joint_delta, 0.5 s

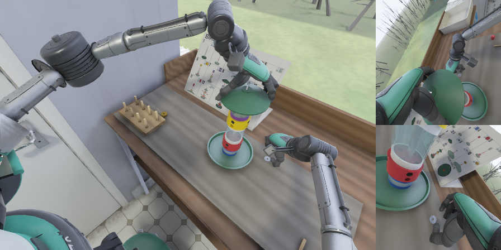R joints 73 26 -75 51 89 -51 -27, 654 -131 976, 0 0 -100, 71 71 0, 19, tips 17 23 106, 17 71 108, 6 43 74, -10 40 66, -22 39 60. L joints 101 19 -82 70 87 -70 6, 583 -8 1217, 1 10 -99, -71 71 6, 96, tips 15 26 116, 21 -117 117, 4 -117 119, -12 -112 119, -29 -109 99. Torso joints 364. Base. Camera 200 -159 1538, 48 47 -74, 69 -73 -1

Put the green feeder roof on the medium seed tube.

R500500500500500500500501t500500499i500500500m500500500r500500501l500501500 L506496505493503492497500t496481506i498516505m501510502r501511503l500500500 B500500500
